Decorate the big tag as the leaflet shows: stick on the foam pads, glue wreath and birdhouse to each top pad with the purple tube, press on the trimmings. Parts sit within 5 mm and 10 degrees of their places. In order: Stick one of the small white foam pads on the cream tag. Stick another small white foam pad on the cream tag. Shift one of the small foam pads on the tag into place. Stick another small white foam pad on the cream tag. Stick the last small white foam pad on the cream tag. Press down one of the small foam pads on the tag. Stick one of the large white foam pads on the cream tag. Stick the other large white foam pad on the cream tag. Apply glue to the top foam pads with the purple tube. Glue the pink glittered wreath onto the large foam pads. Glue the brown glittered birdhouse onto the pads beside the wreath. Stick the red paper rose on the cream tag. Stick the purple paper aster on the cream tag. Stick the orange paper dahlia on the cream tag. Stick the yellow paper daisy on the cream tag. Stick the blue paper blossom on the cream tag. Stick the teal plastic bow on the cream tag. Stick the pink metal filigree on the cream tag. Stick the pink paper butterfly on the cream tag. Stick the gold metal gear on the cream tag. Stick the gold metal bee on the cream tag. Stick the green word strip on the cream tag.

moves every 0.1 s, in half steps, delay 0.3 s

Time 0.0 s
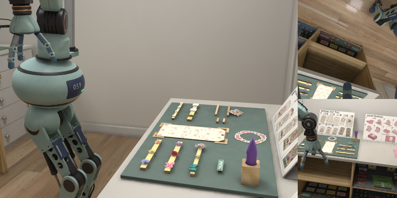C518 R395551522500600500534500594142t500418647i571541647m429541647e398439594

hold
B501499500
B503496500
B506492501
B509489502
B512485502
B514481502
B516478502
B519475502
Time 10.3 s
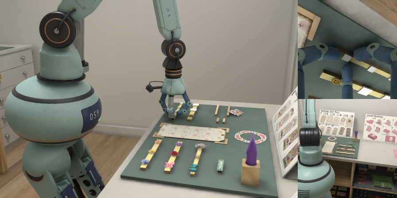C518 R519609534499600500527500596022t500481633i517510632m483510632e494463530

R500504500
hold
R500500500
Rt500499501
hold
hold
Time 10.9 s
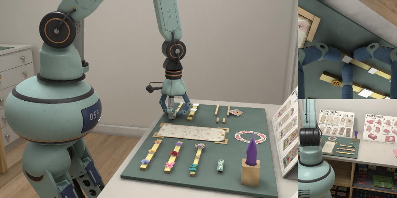C518 R519609534500600500527500596022t500481632i517510632m483510632e494463530

hold
Rt500499501
R502500500t500504500i496498500m504498500
R502498498498500498500t500505500
Ri496498500m504498500
Rt500504500i496498500m504497500
Rt500504500i496498500m504497500
Rt500504500i496497500m502499500
Rt500504500i500499500m499500500
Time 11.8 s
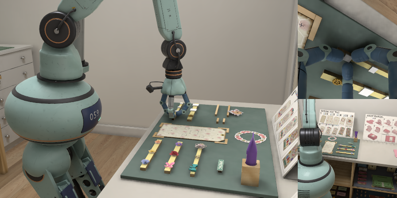C518 R519609534500600499527500596012t500486632i512507632m488507632e494463530

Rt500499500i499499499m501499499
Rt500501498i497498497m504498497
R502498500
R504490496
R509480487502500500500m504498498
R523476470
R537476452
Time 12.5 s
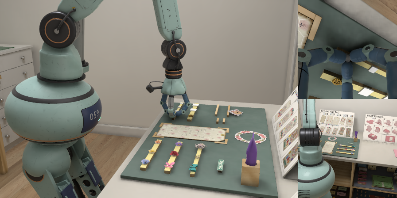C518 R520608533500600499527501596009t500489632i511506633m488506633e493462530

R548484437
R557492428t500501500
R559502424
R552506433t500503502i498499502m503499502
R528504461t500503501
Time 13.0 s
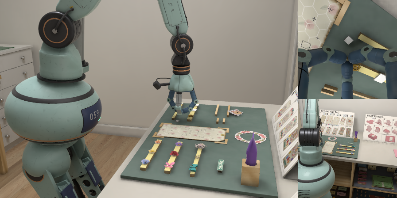C518 R530603520500600501527499596004t500490631i509505631m491505631e493461521

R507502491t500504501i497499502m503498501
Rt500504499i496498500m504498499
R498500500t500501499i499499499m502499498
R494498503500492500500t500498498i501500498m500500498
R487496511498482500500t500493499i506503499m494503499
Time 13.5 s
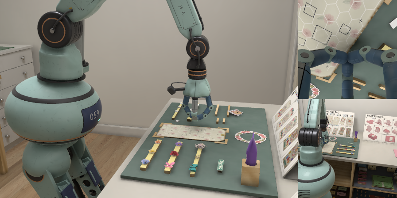C518 R537604511500600501527499596000t500493634i507504634m493504634e495465516

R482496520498474500500t500489501i509505500m491505500
R478496522500470500500t500491500i508505500m491505500
R476498522500466500500
R476498522500466500500t500498499
R476500522500468500500
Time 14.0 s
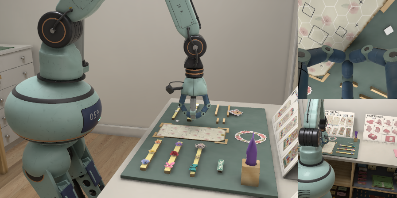C518 R533603514500600500509500600018t500482633i514508633m486508633e493463519

R476502522500468500500
R476502522500466500500
R476504522500466502500
R478506522500468502500
R478510522500468500500
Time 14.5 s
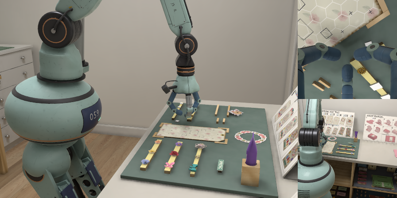C518 R526603520500600500477500597023t500481632i517510632m483510633e492460522

R481512516500474500500
R489516511500480500500
R494512505500488500500
R498504502
hold
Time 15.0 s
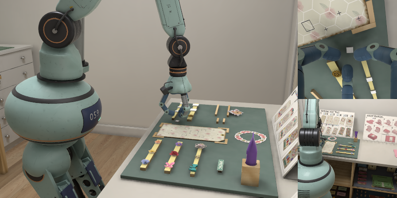C518 R522606525500600500453500588023t500481632i517510632m483510633e493461525

hold
R500506500
R502512500
R502516500
R502516500
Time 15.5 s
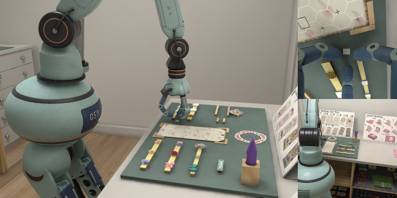C518 R521607526500600500451500587023t500481632i517510632m483510633e493462525

R500514500
R500510500
R502506500
hold
hold
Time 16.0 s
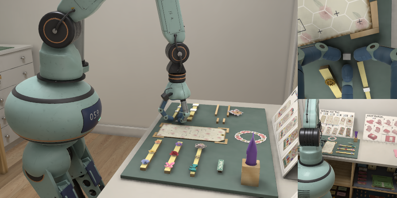C518 R522611526500600500451500587023t500481632i517510632m483510633e496465525

hold
Rt500505500i496498500m504497500
hold
Rt500505500i496498500m504498500
Rt500504500i496497500m505498500
Rt500504500i496497500m504498500
Rt500504500i496497500m504497500
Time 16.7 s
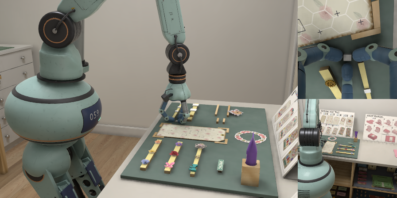C518 R522611526500600500451500587015t500485632i514508632m486508633e496465525

Rt500500499i499499499m501499499
Rt500501498i497498497m503498497
hold
R500502498m503499498
Ri497499498
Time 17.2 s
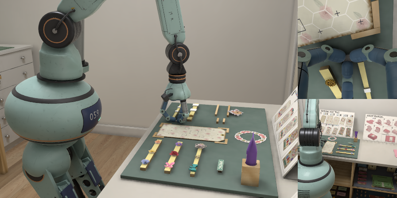C518 R522611526500600500451500587009t500487633i511506633m489506633e496465525

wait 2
R500498500
R500494500
R504486496
R511480489500496500500
R527476471500490500500
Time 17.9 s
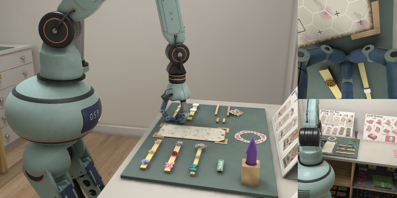C518 R522610525500600500451500587009t500488632i511507632m489506633e496465525

R544476453500484500500
R558482438500478500500
R564492433500476500500
R558504438500478500500
R549510447500482500500
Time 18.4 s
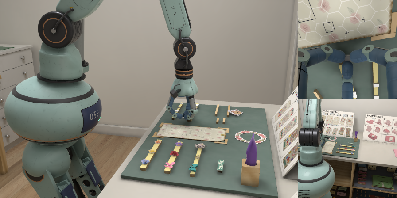C518 R532605514500600500440500580009t500488632i511507632m489506633e494463519

R533516465498488500500
R516516482498494498500
R506510495
hold
R500500500500500500500
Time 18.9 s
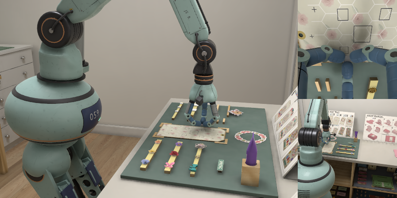C518 R542608504500600500430500572009t500487632i511507632m489506633e498470513

hold
hold
R502506498
R502512496
R502512496
R500510498
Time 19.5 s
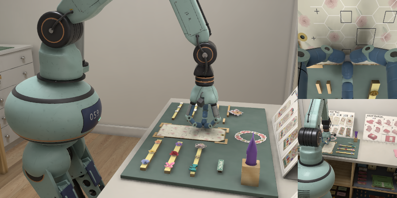C518 R542608504500600500430500572009t500487632i511507632m489506633e499470513

R500508500
R500508500i498498498
hold
hold
hold
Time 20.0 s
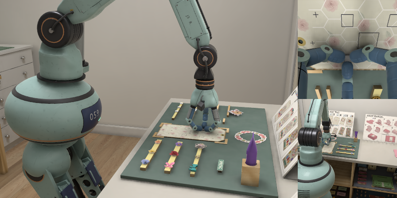C518 R542611503500600500430500572009t500487632i511507632m489506632e500472512

hold
hold
R500502500
hold
R500502502
hold
R500502502
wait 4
R500500500
hold
R498500498
R498500496
hold
hold
hold
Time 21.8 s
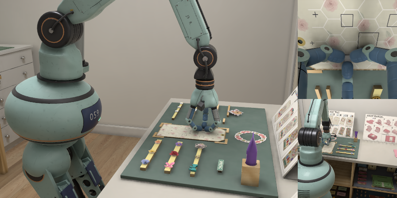C518 R542611503500600500430500572009t500487632i512506632m490506632e500472512

hold
Ri497498499m501499499
hold
hold
R500500502
R502500504
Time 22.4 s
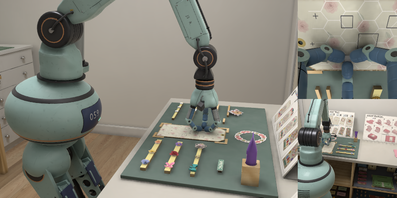C518 R542610503500600500430500572009t500487632i511506632m489506632e500472512

hold
R502502504
hold
Rm502499499
R500500500
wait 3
Ri497499498m501499499
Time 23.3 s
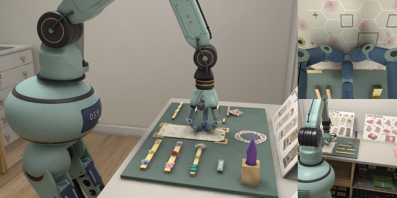C518 R542610503500600500430500572009t500487632i512506633m490506632e500472512

R500500502t500501500i499500500m501500500
Rt500499500i501500500m499500500
R502500502t500497500i503501500m498501500
hold
R500500500i502502500m497502500
Ri500501500
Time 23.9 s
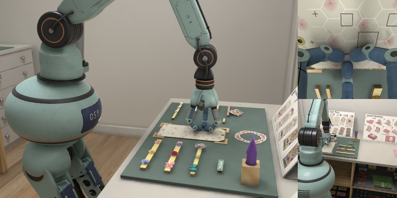C518 R542610504500600500430500572011t500486633i513506633m489506632e500472512

R500498500m498501501
R500496500
R500496500
R500496500
hold
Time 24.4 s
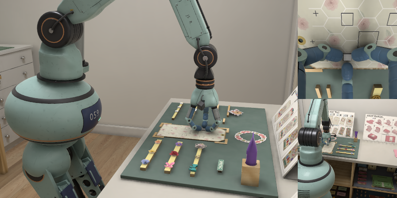C518 R542610504500600500430500572016t500484632i514507633m486508633e500472512

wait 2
Rt500505500i495498500m505498500
hold
R500498500t500505500i495498500m505498500
Rt500505500i495497500m505497500
R500500500t500504500i495497500m504497500
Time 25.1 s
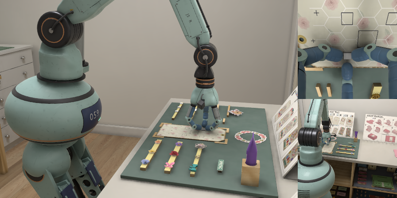C518 R542609504500600500430500572009t500487633i511506633m489506633e499471512

Rt500505500i495497500m505497500
Rt500501500i498499499m502499499
Rt500503498i496497497m504497497
R500502500i495497496m505497496
R500504500
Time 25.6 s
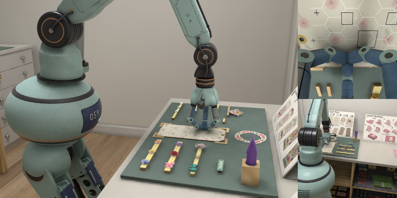C518 R542609504500600500430500572000t500492633i507504634m493504634e499471512

R500504500t500503498
R500506500
R500508500
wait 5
R500506500i495498498
R500504500
R500504498i496499497
R500504496
R500504496
Rt500502499
hold
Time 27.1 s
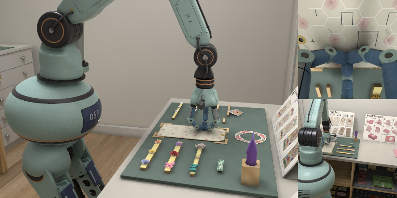C518 R542610503500600500430500572000t500493633i507503633m493504633e500472512

R498504498
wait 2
R500500498
R500498500t500499499i499501498m501499498
R500498502t500493500i504504499m495503499
Rt500490501i508506500m492505500
R500500502t500491500m492505500
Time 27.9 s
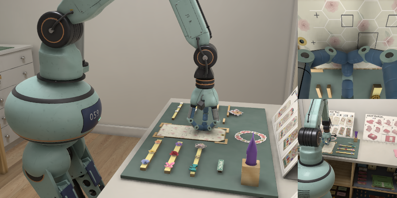C518 R542610503500600500430500572000t500492632i507504633m493504633e499472512

hold
Rt500499500i502501500m498501500
R500502500i501500500
R500504500
R500504500
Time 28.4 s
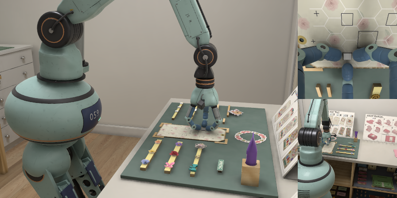C518 R542610503500600500430500572019t500482632i515509633m485509632e499471512

R500504500
R500504500
hold
hold
hold
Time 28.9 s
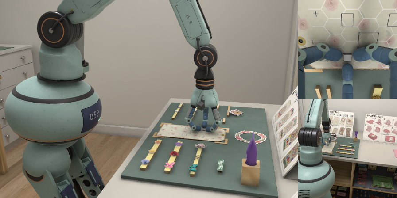C518 R542611503500600500430500572019t500482633i515509633m485509632e500472512

Rt500505500i496497500m504497500
hold
Rt500505500i496497500m504497500
Rt500505500i495497500m504498500
Rt500500499i499500500m504498500
Rt500501499i499499499m501500500
Rt500503498i496497497m503499498
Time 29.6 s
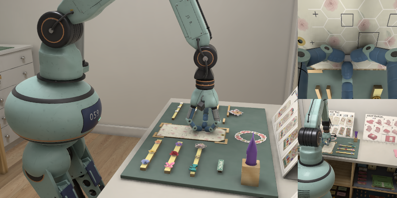C518 R542610503500600500430500572009t500488634i512507634m490506633e500472512

hold
hold
Rm503499498
hold
hold
hold
R500500500
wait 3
R500500500
R500498500
hold
hold
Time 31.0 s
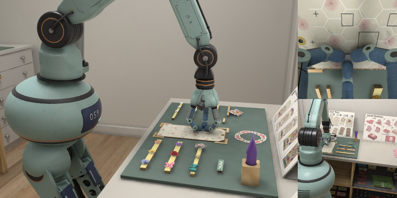C518 R542610503500600500430500572009t500488633i512507633m490506633e500472512

hold
R500502500t500504498i494496496m505497496
Rt500504497i494495495
R500504500
R500506500
R500506500
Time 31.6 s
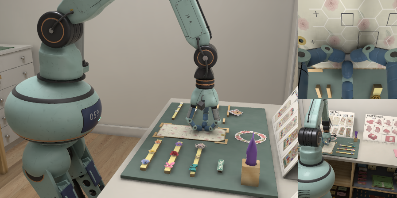C518 R542610503500600500430500572009t500488633i512507633m490506633e500472512

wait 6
R500504500
R500502500
hold
hold
hold
R500502498
hold
R500502498i494495496m506496496
hold
hold
hold
hold
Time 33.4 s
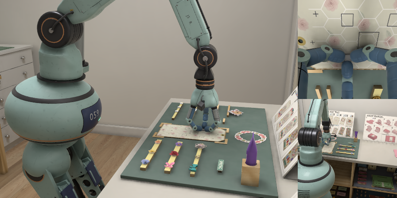C518 R542610503500600500430500572009t500487633i512507633m490506633e500472512

R500500500
R500500502
hold
R500500502
R500500502
R500500502
R500500502
hold
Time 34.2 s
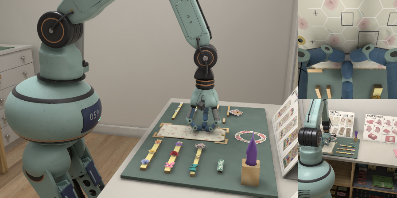C518 R542610504500600500430500572009t500487633i512507633m490505632e500472512

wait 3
R500498500
R500494500
R500488500
R500486500
R500488498
R500494498
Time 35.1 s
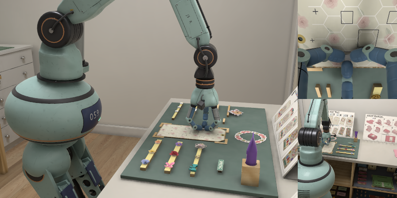C518 R542609504500600500430500572009t500487633i512507633m490505632e499471513

R502502500
R502508500
R500512500
R498512500
R500510500
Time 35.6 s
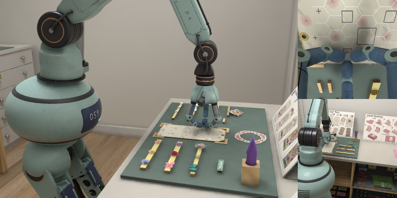C518 R543608504500600500430500572009t500487633i512507633m490505632e499471513

R500510500
R500510500
R500510500
hold
hold
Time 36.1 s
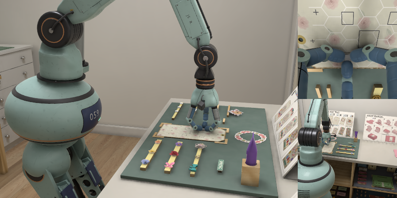C518 R542610504500600500430500572009t500487633i512507633m490505632e500472512

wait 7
R500504500
R500500500
hold
hold
hold
